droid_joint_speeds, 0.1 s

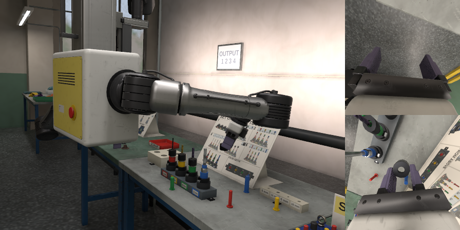R joints 83 38 -90 94 104 -77 -67, 528 -134 187, -18 32 -93, 86 50 0, 35. L joints -20 53 12 144 60 -111 38, 256 368 118, 0 0 -100, 0 -100 0, 94. Torso joints 349. Base. Camera -395 -918 458, 62 78 -13, 78 -62 4

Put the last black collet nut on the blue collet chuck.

[0.20, -0.15, 0.09, 0.01, 0.25, -0.78, -1.37, 0.76, 0.01, 0.00, 0.00, 0.00, 0.01, -0.01, 0.01, 0.00, -0.003, 0.000, 0.000, 0.00]
